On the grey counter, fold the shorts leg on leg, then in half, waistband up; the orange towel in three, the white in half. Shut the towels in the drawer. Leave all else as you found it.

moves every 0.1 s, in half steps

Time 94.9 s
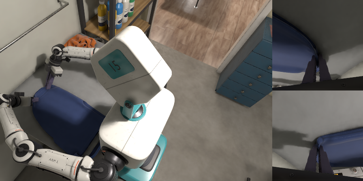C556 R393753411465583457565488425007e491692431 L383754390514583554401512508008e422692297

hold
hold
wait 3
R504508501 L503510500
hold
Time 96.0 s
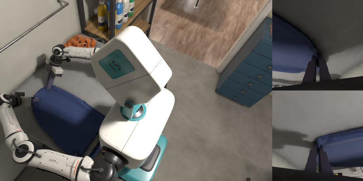C556 R394753411465583457565488425007e492692432 L383754390514583554401512508008e422692296

R503498500500498500500 L504500498497504500500
R506490499502496501500 L507490498499504502500
R507480498503494500500 L508480496499506502500
R508470496504494501500 L509472494498506503500
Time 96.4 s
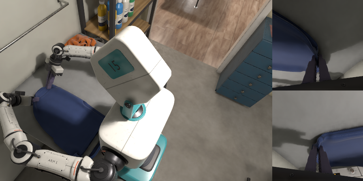C556 R395750410467584457568489427006e492691433 L385751389515584553401511512008e422690295

R509466494503494502500 L511468496499506504500
R514466495502494501500 L512466494499506504500
R515464494502494501500 L513464492499506502500
R516464492503494502500 L517464490499508502500
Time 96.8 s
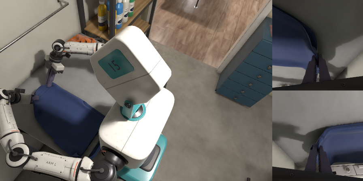C556 R398742409467584457571492430006e495688437 L388743387515585551402508516007e421687292

R519464491503494502500 L520462490500508503500
R522464491502494501500 L518462489500506503500
R522464491502494501500 L520466487500506503500
R521466488504494501500 L521466488500506503500
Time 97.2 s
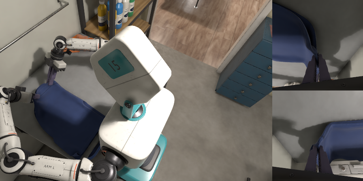C556 R403735407468585458574495433006e499684441 L392735385515585551402505521007e420683287

R523466489504494501500 L524466488499506502500
R524466488502492501500 L522466487499506502500
R527468487502492501500 L525466486499508504500
R527468487502494501500 L526468485499508504500
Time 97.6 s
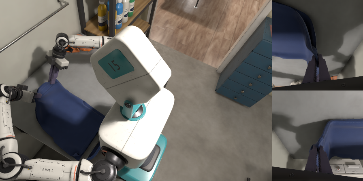C556 R408727404469585458577498437006e502681444 L398727382515586549403502526007e419679282

R527468487502494501500 L525468486500506503500
R528470486503494502500 L525470486500506503500
R528472486504494501500 L526472485499506502500
R528474486503494500500 L527474483499506502500
